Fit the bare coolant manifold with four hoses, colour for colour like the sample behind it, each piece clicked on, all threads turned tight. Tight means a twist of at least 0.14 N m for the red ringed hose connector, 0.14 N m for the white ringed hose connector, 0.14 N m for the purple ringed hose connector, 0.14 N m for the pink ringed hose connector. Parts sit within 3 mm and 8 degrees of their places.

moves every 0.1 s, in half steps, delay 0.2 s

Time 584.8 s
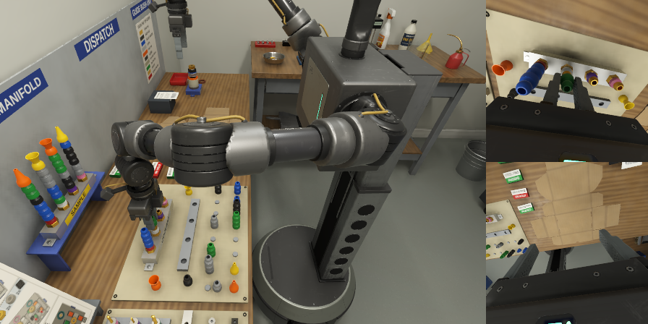C540 R447585506500600500497500600110e507516528 L439662372500600500502500600024e485570340

L500538500
L498534501
L500530500
L500534500
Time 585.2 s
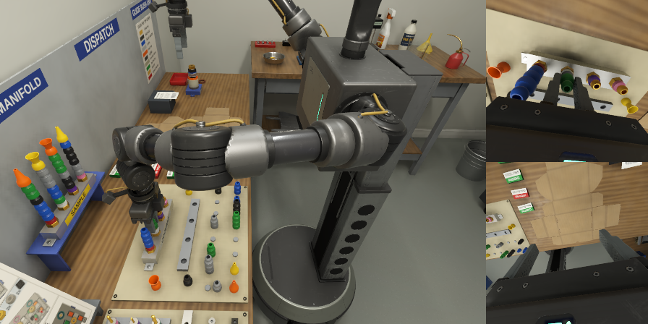C540 R447585506500600500497500600110e507516528 L438666372500600500502500600024e485573340

L500536500
L500532500
L500516500
L500500500
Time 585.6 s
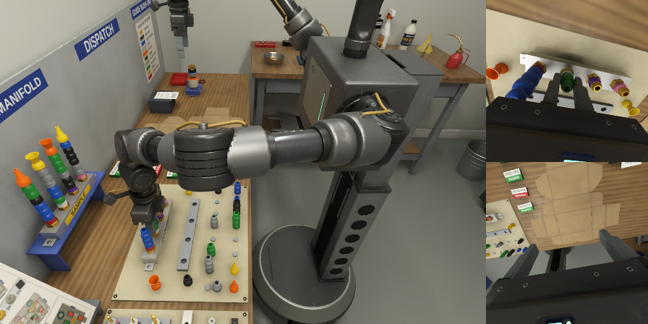C540 R448585506500600500497500600110e507516528 L439667372499600500501500600024e485573340

L500496500
hold
hold
hold
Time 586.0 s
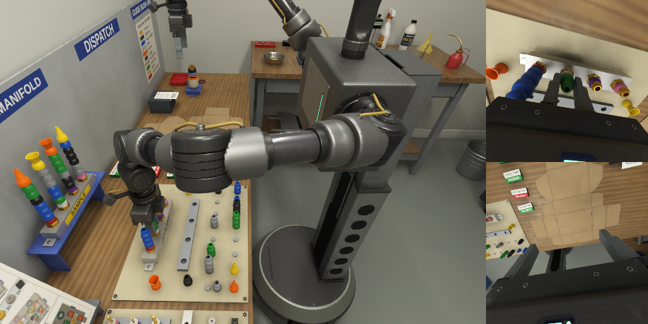C540 R447585505500600500497500600110e507516528 L439667372500600500501500600024e485573340

hold
L500498500
L500500500500500500512
hold
hold
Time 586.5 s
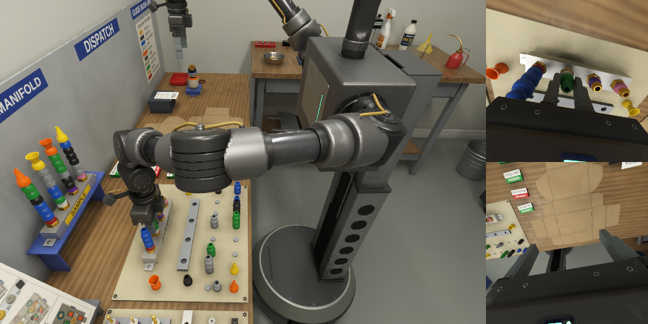C540 R447585506500600500497500600110e507516528 L439667372500600500501500600024e485573340

hold
L500498500
L500476500
L503452503
L514428517
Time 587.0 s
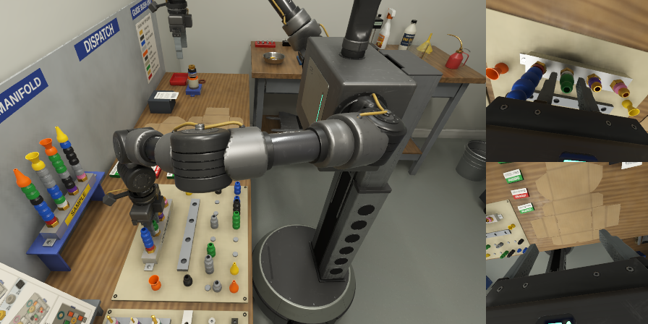C540 R447585506500600500497500600110e507516528 L438666372500600500501500600036e485572340

L531424534500500500503
L554450562
L570486582e499480514
L582512596e493480529
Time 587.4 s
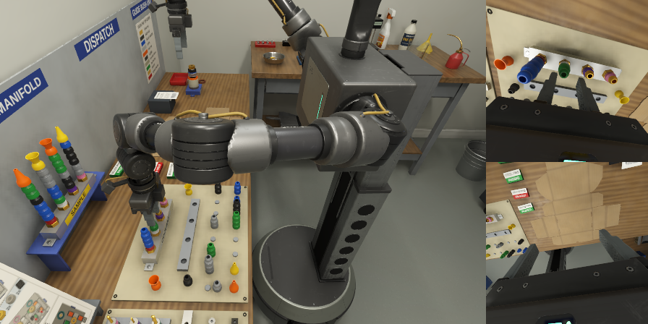C540 R447585506500600500497500600110e507516528 L442654376500600500501500600036e487564339

L583516597e489484540
L586518600e486494546
L585516599
L583516597
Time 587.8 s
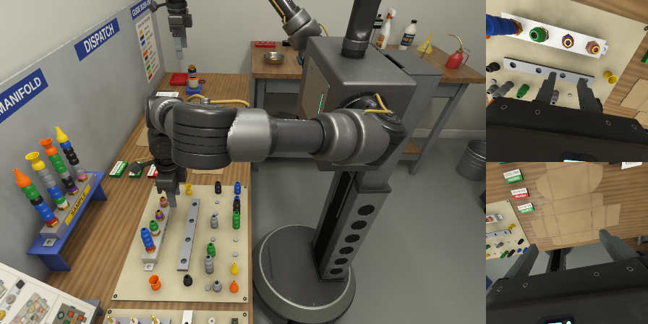C540 R447585506500600500497500600110e507516528 L457655393499600499501501600039e485562346

L582516596
L576516588
L567512577
L550508557
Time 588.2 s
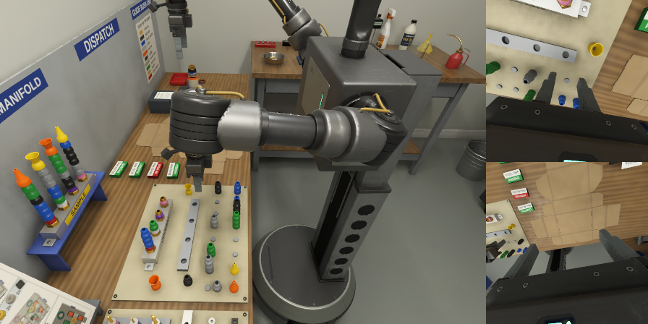C540 R447585506500600500497500600110e507516528 L472658411500600499501501600039e481565359

L535506539
L517504520
hold
hold
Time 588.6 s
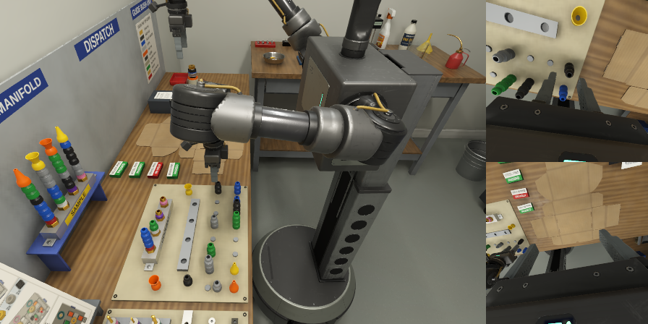C540 R447585506500600500497500600110e507516528 L481660422500600499501501600039e480566367

hold
L500522500
L502548499
L503574500
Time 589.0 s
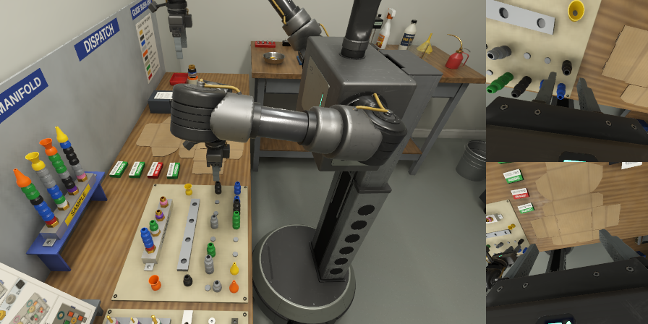C540 R447585506500600500497500600110e507516528 L482661422500600500501500600039e480567367

L500582500
L500576500e495556509
L500560500e498540510
L500536500
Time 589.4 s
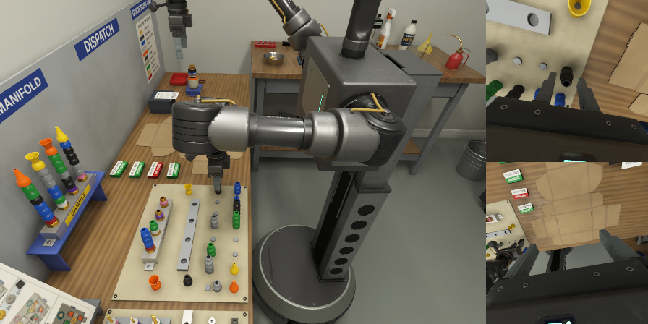C540 R447585506500600500497500600110e507516528 L482675422500600500501500600039e479578368

L500520500
L500506500
hold
hold
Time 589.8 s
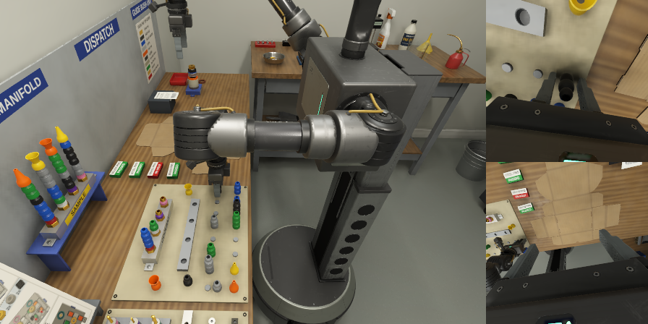C540 R447585506500600500497500600110e507516528 L482680422500600500501500600039e478582369

L500500500500502500479
hold
hold
hold
hold
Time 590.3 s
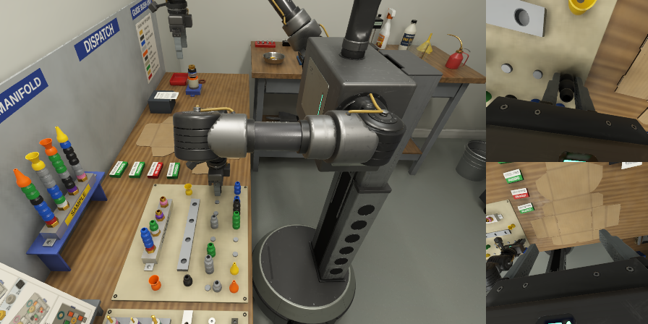C540 R447585506500600500497500600110e507516528 L482680422500600500502500600024e478582369

hold
L502482499500500500490
L496466495
L478450479
L457450463
L436456444
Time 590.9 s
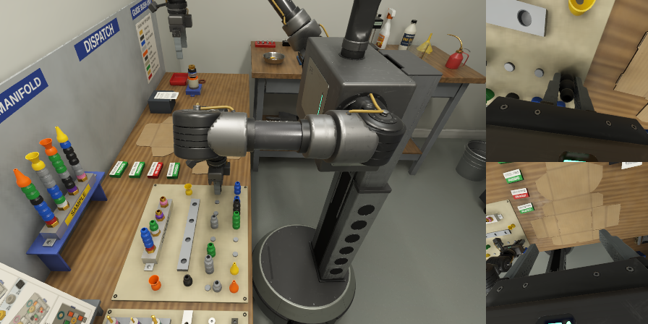C540 R447585506500600500497500600110e507516528 L481677422500600500502500600024e479578367

L425466435
L418474430
L417474431
L417474431
